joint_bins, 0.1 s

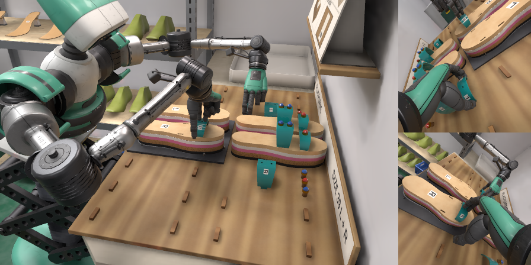R joints 107 46 -68 107 111 -75 -27, 492 -45 120, -1 2 -100, 2 100 2, 78, tips 15 0 124, 24 93 125, 6 93 126, -10 41 66, -22 40 59. L joints 106 52 -77 74 119 -84 -67, 608 236 44, -1 1 -100, 0 100 1, 65, tips 17 -6 125, 24 -86 126, 7 -86 125, -10 -43 56, -22 -42 51. Torso joints 93. Base. Camera 666 -846 581, -18 84 -51, 98 21 0

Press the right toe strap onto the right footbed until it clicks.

130 127 129 124 130 125 127 209 128 129 128 127 127 128 128 128 128 128 128 128 128 128 128 132 128 131 132 128 124 135 132 127 128 128 128 128 128 128 128 128 128 128 128 128 128 128 128 128 128 128
